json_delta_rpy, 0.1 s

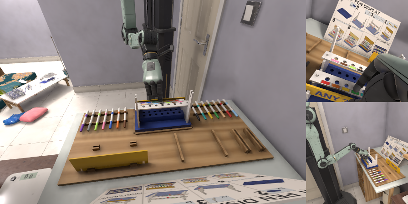R 158 466 102, -12 15 -98, 58 81 5, 6, tips 20 38 149, 21 75 151, 8 51 87, -13 49 78. Base. Camera 453 913 489, -39 -68 -62, -86 51 -1

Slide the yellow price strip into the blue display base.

{"arm": {"grip": 0.03, "index": {"index_x": 0.0, "index_y": -1.4, "index_z": 0.0}}}
